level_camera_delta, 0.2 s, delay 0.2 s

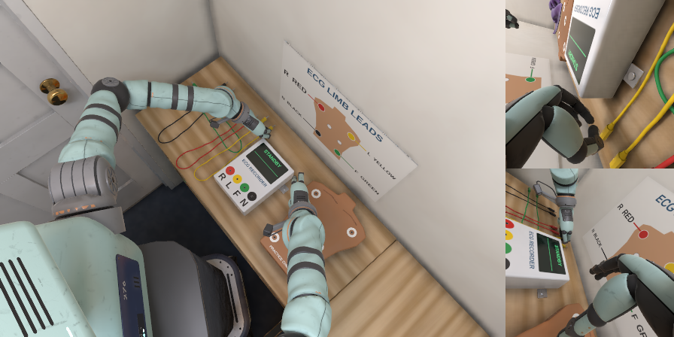R 82 904 249, 2 99 17, 10 -17 98, 81, tips 13 -10 103, 18 89 104, 3 90 105. L 1 1021 505, 34 86 37, -73 -1 69, 0, tips 14 -30 91, 16 -47 92, 5 -37 57. Base. Camera 1056, -3 94 34, 100 3 0

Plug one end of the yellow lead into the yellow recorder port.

R500500500 L497494497489519512510t500506500i498491500m500500505 B500500500
